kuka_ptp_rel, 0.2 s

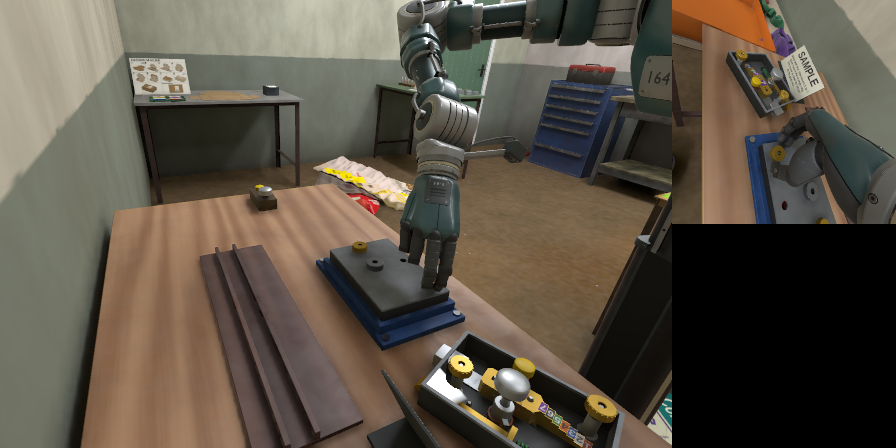R joints 84 35 -114 112 55 -32 28, 439 42 66, 1 -1 -100, 40 92 0, 32, tips 15 23 124, 23 70 125, 6 70 125, -10 40 65, -21 38 58. Torso joints 813. Base. Camera 667 450 361, -17 -88 -45, -98 17 4

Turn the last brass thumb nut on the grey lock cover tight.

PTP_REL {A1 6.07, A2 -3.31, A3 -7.26, A4 -3.07, A5 17.21, A6 7.63, A7 -18.86}
GRIP(31.5)
SET_ring({ring_x 0.1, ring_y -0.4, ring_z 1.1})
SET_little({little_x -0.6, little_y 1.2, little_z 1.2})
